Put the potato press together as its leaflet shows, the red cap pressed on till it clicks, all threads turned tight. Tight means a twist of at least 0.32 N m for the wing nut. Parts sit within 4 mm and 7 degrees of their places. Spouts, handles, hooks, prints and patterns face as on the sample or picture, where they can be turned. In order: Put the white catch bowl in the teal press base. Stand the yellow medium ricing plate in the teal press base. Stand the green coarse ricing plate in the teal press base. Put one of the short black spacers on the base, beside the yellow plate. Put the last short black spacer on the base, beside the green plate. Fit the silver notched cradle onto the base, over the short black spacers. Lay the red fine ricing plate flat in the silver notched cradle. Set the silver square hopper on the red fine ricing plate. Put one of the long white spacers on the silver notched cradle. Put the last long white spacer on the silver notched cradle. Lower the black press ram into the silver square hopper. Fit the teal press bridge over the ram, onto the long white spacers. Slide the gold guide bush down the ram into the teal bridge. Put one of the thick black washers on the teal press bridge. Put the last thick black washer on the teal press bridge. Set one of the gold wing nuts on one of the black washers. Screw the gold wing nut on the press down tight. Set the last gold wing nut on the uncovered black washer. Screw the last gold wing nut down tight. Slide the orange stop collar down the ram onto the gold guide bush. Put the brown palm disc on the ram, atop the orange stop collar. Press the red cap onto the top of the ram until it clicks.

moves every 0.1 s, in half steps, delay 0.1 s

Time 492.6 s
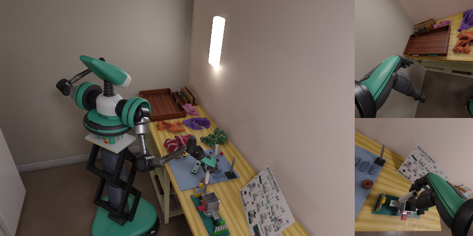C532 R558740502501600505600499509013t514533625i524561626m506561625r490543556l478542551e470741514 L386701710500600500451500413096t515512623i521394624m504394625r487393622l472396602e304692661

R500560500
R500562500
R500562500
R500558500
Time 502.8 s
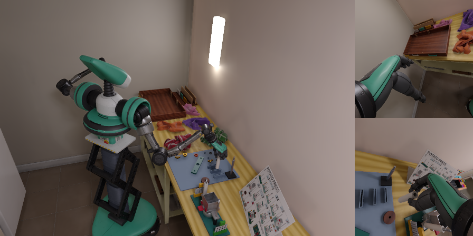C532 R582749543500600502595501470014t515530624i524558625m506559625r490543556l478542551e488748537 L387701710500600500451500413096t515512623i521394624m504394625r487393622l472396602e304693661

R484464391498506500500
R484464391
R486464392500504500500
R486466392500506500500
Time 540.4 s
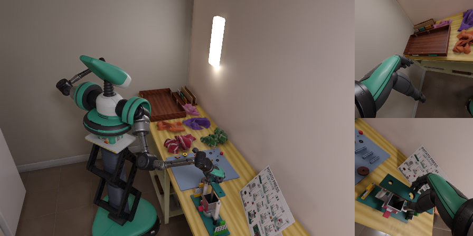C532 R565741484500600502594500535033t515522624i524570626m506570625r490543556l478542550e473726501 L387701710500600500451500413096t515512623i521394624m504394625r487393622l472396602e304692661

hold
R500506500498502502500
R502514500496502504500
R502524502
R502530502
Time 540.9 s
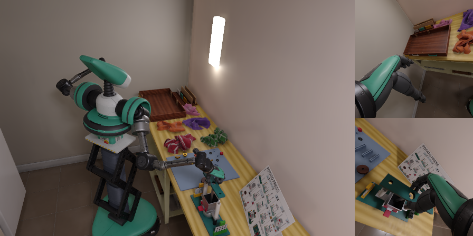C532 R565744485498600500594502534033t515522624i524570626m506570625r490543556l478542550e473727502 L387701710500600500451500413096t515512623i521394624m504394625r487393622l472396602e304692661

R500532500
R500528500
R500516500
hold
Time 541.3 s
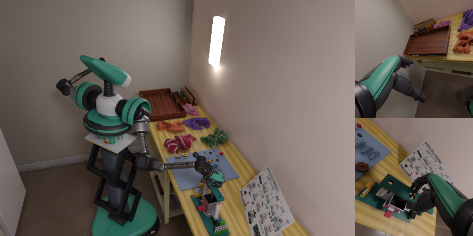C532 R565750485498600500594502534033t515522624i524570626m506570625r490543556l478542550e472729503 L387701709500600500451500413096t515512623i521394624m504394625r487393622l472396602e304692661

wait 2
R498502500
R498506500
R500510502
R500510502500502500500
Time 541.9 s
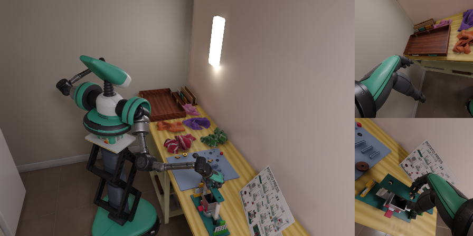C532 R565751485498600500594502534033t515522624i524570626m506570625r490543556l478542550e471730503 L387701710500600500451500413096t515512623i521394624m504394625r487393622l472396602e304692661

R500510500
R500508500
R500508500
R500510500
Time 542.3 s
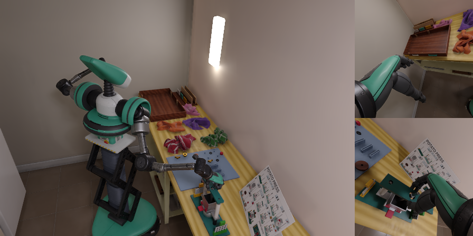C532 R565753485498600500594502534033t515522624i524570626m506570625r490543556l478542550e471731504 L387701710500600500451500413096t515512623i521394624m504394625r487393622l472396602e304692661

R500510502
R500510502
R500510500
R500510500
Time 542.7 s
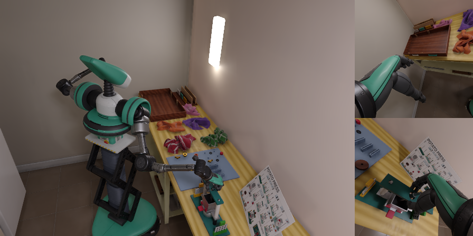C532 R565756485498600500594502534033t515522624i524570626m506570625r490543556l478542550e471731505 L387701710500600500451500413096t515512623i521394624m504394625r487393622l472396602e304692661

R500510500
R498510500
R498510500
hold
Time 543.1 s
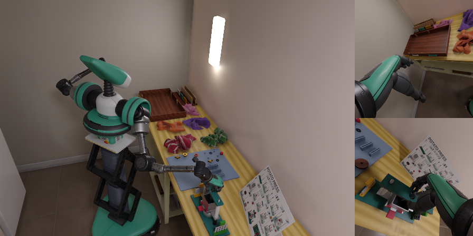C532 R565758485498600500594502534033t515522624i524570626m506570625r490543556l478542550e470732505 L387701710500600500451500413096t515512623i521394624m504394625r487393622l472396602e304692661

R500502500
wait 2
Rt502515497i499492499m500494499
Rt500503500i500499500m500499500
Rt500499500i500501500m500501500
Rt500499500i500502500m500501500
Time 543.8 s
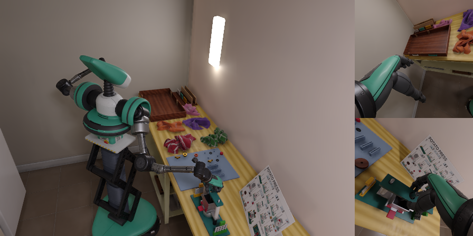C532 R565759485498600500594501534036t515520625i524571626m506571625r490543556l478542550e470732505 L386701710500600500451500413096t515512623i521394624m504394625r487393622l472396602e304692661

Rt500499500i500502500m500502500
Rt500498500i500502500m500502500
Rt500493500i500507500m500507500r500498502l500499502
Rt500494500i500507500r500499504l500499503
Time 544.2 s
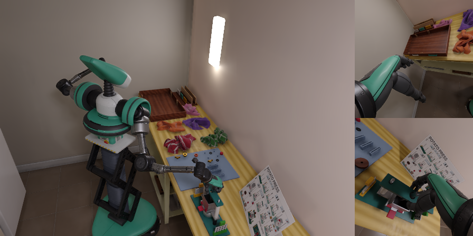C532 R565759485498600500594502534040t515519625i524573626m507573625r490543556l478542551e470732505 L387701710500600500451500413096t515512623i521394624m504394625r487393622l472396602e304692661

Rr500498507l501498506
Rm500502500l500499504
Rr500500504l500500502
Rr500500502l500500502
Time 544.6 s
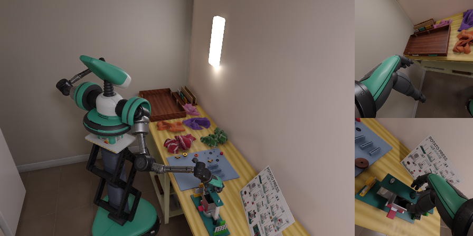C532 R565759485498600500594502534051t515513625i524580626m507580625r490541563l478540556e470732505 L386701710500600500451500413096t515512623i521394624m504394625r487393622l472396602e304692661

Rt500501500r500500502
hold
Rr500500502l501500501
Rr500499501l501500501
Rr500499501
R500490500l500499501
R500466500
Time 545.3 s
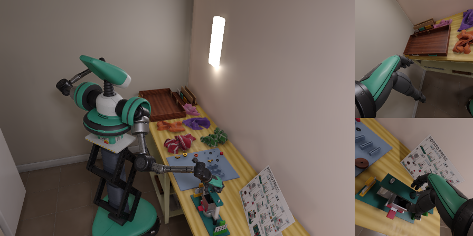C532 R565758485498600500594502534051t515514625i524580626m507580625r490540566l479539559e470732505 L386701710500600500451500413096t515512623i521394624m504394625r487393622l472396602e304692661

R497440506l500500501
R494422517
R489430541500502500500
R482468570500504500500
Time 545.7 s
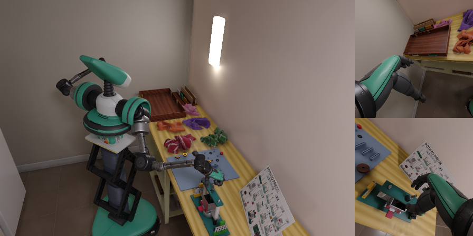C532 R564744489499600500594501533051t515514625i524580626m507580625r490540566l479539560e471729503 L386701709500600500451500413096t515512623i521394624m504394625r487393622l472396602e304692661

R475508592500506500500
R472530599502506500500
R474538600502506500500
R474540600502506500500
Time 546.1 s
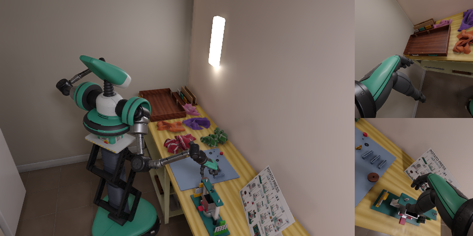C532 R559748507499600500596501529051t515514625i524580626m507580625r490540566l479539560e465736507 L386701710500600500451500413096t515512623i521394624m504394625r487393622l472396602e304692661

R474540600502506500500
R475540598502506500500
R475540598500506500500
R475538598500506500500
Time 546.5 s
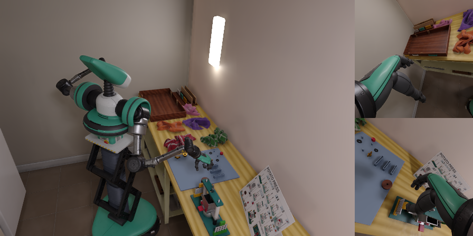C532 R553757531499600500597501524051t515514625i524580626m507580625r490540566l479539560e455745517 L386701710500600500451500413096t515512623i521394624m504394625r487393622l472396602e304692661

R473538598502504500500
R475540598502504500500
R475540598500506500500
R475538598500506500500e485504510
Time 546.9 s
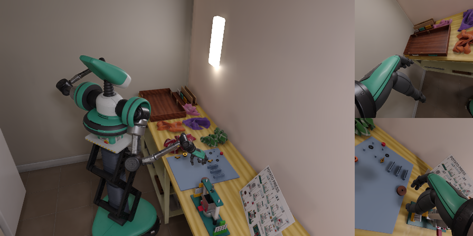C532 R548765549499600501598501521051t515514625i524580626m507580625r490540566l479539560e450748523 L386701710500600500451500413096t515512623i521394624m504394625r487393622l472396602e304692661

R474536600502506500500e497486477
R475538598502506500500e514480463
R475538598e530482467
R474540600502504500500e545486477
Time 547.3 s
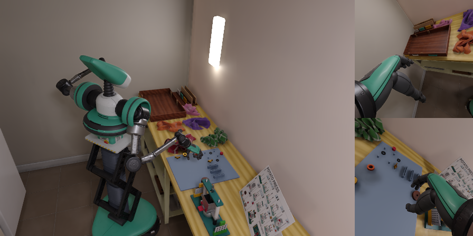C532 R542774573499600500599501516051t515514625i524580626m507580625r490540566l479539560e451746519 L386701710500600500451500413096t515512623i521394624m504394625r487393622l472396602e304693661

R474540600502506500500e544504505
R474540600502506500500e530524538
R474540600502506500500e518534556
R473538596500506500500e515532562
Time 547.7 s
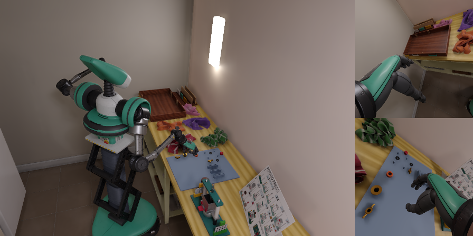C532 R536783594499600501599501511051t515514625i524580626m507580625r490540566l479539560e458750525 L387701710500600500451500413096t515512623i521394624m504394625r487393622l472396602e304692661

R476538590500504500500e522524553
R479538578502504500500e530514538
R485538559502504500500e521510529
R490538537e505508523
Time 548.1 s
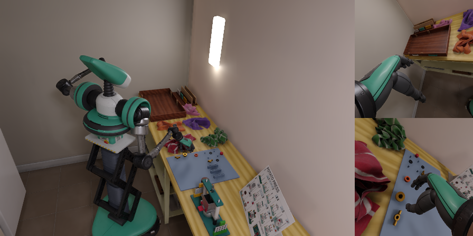C532 R532790609499600500600501508051t515514625i524580626m507580625r490540566l479539560e463753533 L386701710500600500451500413096t515512623i521394624m504394625r487393622l472396602e304692661

R494530519e498504514
R497516508
hold
hold
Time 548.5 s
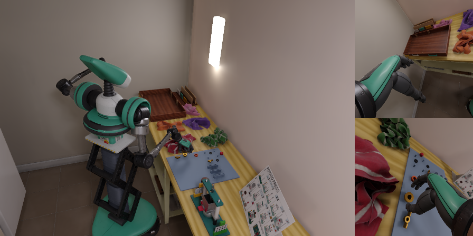C532 R531795613499600501600501507051t515514625i524580626m507580625r490540566l479539560e463754536 L386701710500600500451500413096t515512623i521394624m504394625r487393622l472396602e304692661

hold
hold
R500510496
R499522494
R499526494
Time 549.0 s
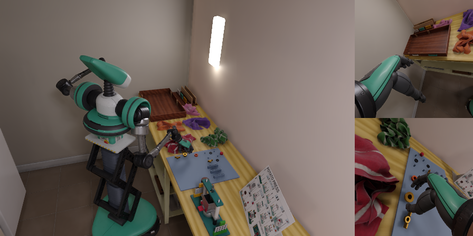C532 R531797613499600501600501507051t515514625i524580626m507580625r490540566l479539560e463754536 L386701710500600500451500413096t515512623i521394624m504394625r487393622l472396602e304692661

R500522496
R500512498
hold
hold
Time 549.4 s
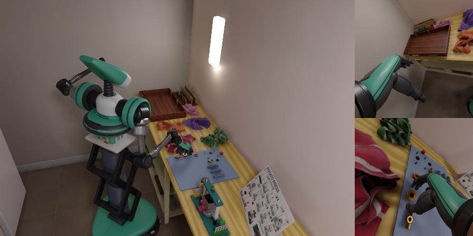C532 R531800612499600501600501507051t515514625i524580626m507580625r490540566l479539560e462754536 L386701710500600500451500413096t515512623i521394624m504394625r487393622l472396602e304692661

Rt500503500i499496500m500497500
Rt500505500i499494500m500495500
Rt500505500i500494500m500495500
Rt500505500i500493500m500495500
Rt500505500i500493500m500495500
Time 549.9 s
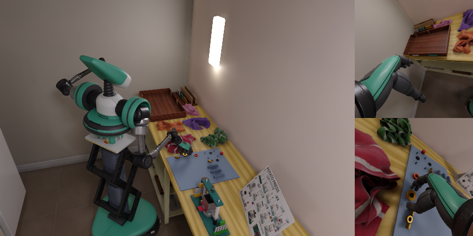C532 R531800612499600501600501507039t515519625i524572626m507574625r490540566l479539560e462754536 L386701710500600500451500413096t515512623i521394624m504394625r487393622l472396602e304692661

Rt500505500i500493500m500495500
Rt500505500i500493499m500495500
Rt500505500i500498499m500495500
R500500500t500500499m500495500
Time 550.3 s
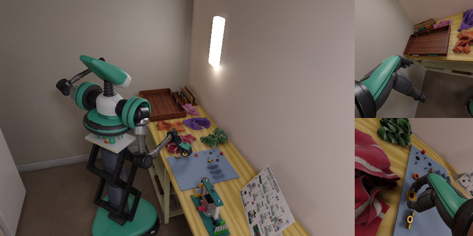C532 R531800612499600501600501507029t515523625i524566626m506568625r490540566l479539560e462754536 L386701710500600500451500413096t515512623i521394624m504394625r487393622l472396602e304692661

Rm500498500
Rt501507498i499496499r500500499l500500499
Rt501513498i499494499m500498498r500500497l500500497
Rl501500497
